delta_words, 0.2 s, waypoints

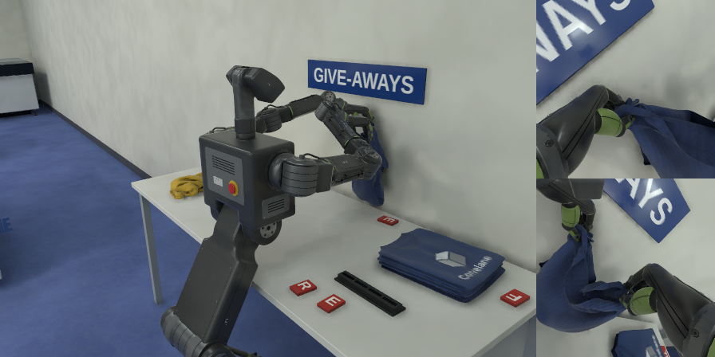R 366 456 1692, 40 91 14, 86 -43 28, 0, tips 16 45 122, 21 57 126, 2 53 125, -12 48 122, -28 50 110. L 419 457 1889, 43 90 2, -90 43 -9, 1, tips 24 -46 121, 21 -64 127, 4 -59 125, -13 -52 122, -27 -55 109. Base. Camera 828, -1 34 94, 100 3 0

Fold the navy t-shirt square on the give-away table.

R right 1 near 1 ccw 1t506536476i498472486m503490494r500500500l500500500 L right 1 near 1 tipaway 0 close 1t497466478i499531487m501513494r500499500l499499500 B499488482
